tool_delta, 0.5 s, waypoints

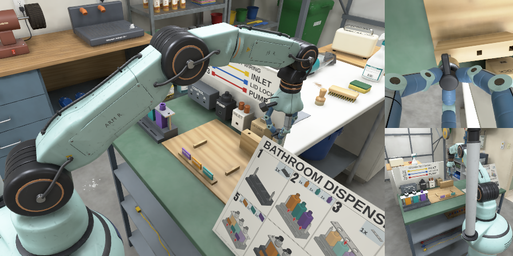R 279 519 701, 0 100 -1, 3 1 100, 17, tips 0 -18 145, 15 9 146, -13 7 145. Base. Camera 679, 0 59 81, 100 -1 0

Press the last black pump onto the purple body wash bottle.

R500499456500500500485t500519490i476484483m521488486 B500500500
